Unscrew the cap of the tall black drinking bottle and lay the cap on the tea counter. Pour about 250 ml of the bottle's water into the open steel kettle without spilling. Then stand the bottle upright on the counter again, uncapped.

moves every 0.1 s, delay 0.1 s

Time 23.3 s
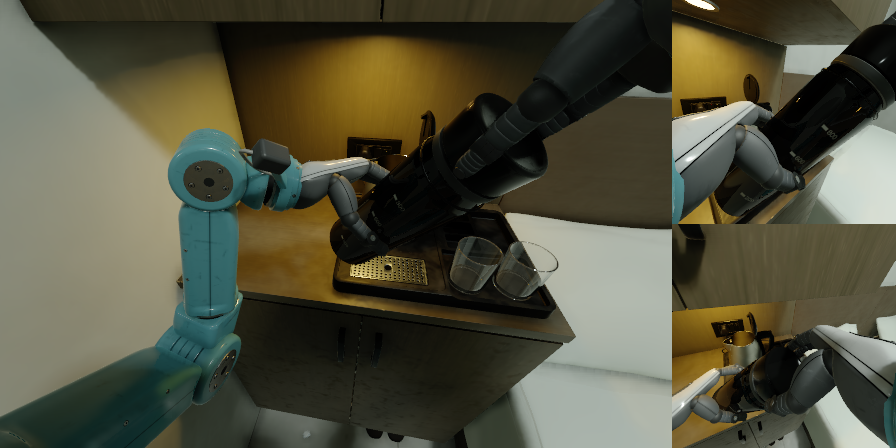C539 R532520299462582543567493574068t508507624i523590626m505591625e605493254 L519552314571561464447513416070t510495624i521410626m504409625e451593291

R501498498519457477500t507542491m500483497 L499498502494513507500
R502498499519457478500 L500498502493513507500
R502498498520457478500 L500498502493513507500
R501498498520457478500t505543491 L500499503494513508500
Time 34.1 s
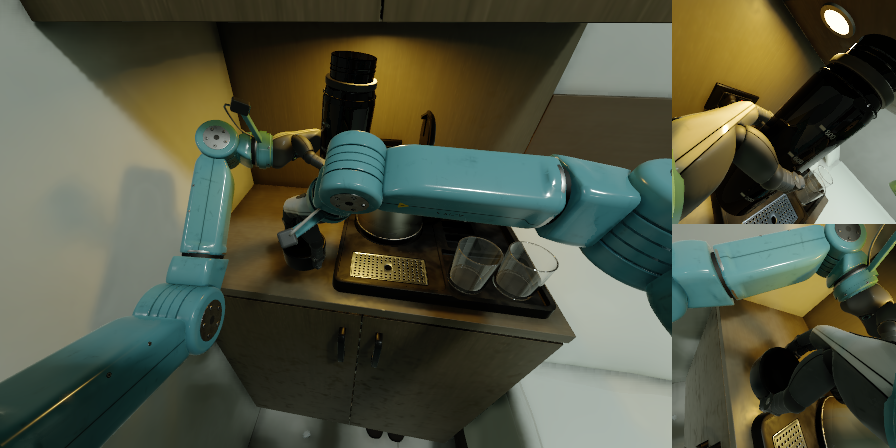C539 R486583333499600502446497584068t515505624i521588625m504588625e573535292 L505550358588517455455496411070t509494624i521409626m504408625e445584299

R492538514499504499500 L494498516497493495500
R497531507 L496497511498495496500
R500524503 L498498507499497498500
R500517501 L499498503
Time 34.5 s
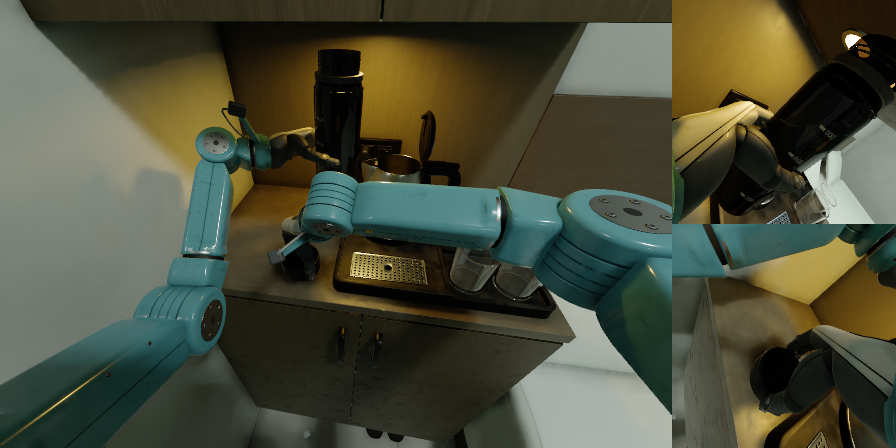C539 R483598338500600500450500587068t515505624i521588625m504588625e565543293 L503549364592509463463495407070t509494624i521409626m504408625e445585299

R500513499500500500500 L499498501500499500500
R500508499
R500506499
R500503500
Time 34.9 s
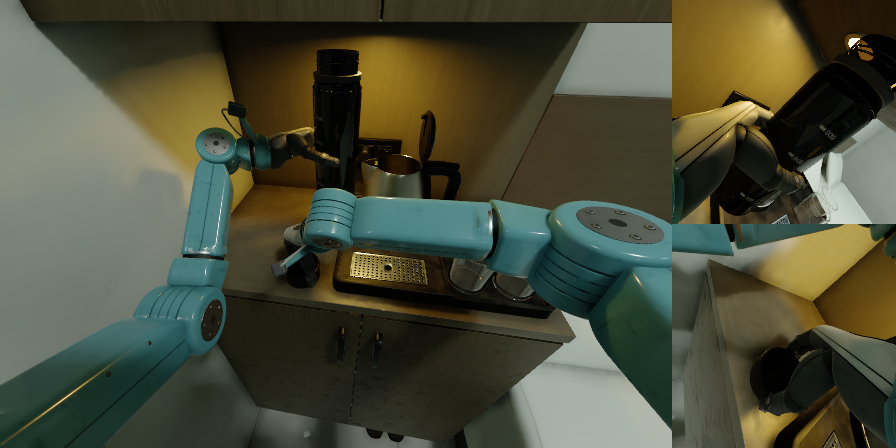C539 R483603338500600500450500587068t515505624i521588625m504588625e564547293 L503549365593509464464495407070t509494624i521409626m504408625e445585299

hold
hold
Rt504540493i499472497m500486498 L500498500
Rt502520499i499487500m500493499
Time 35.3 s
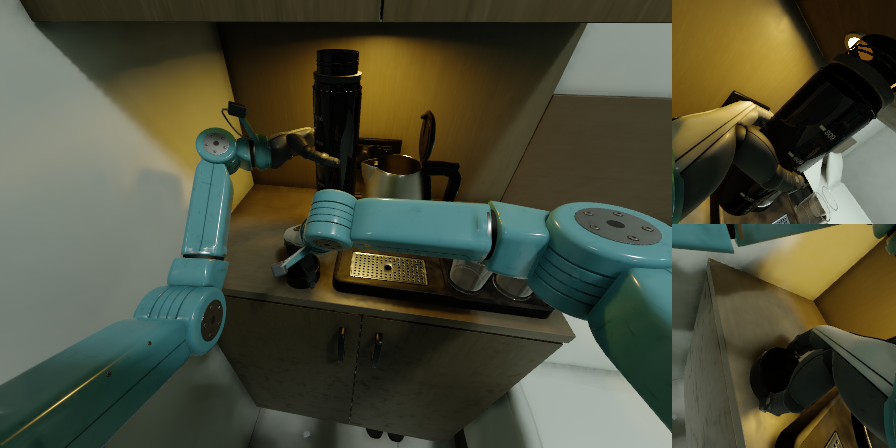C539 R483603338500600500450500587068t515505624i521588625m504588625e564547293 L503549365593509464464495407070t509494624i521409626m504408625e445585299

Rt500499500i500501500m501500500
Rm500501500
Rt500499500i500502500m500502500
Rt500499500i500502500m500502500
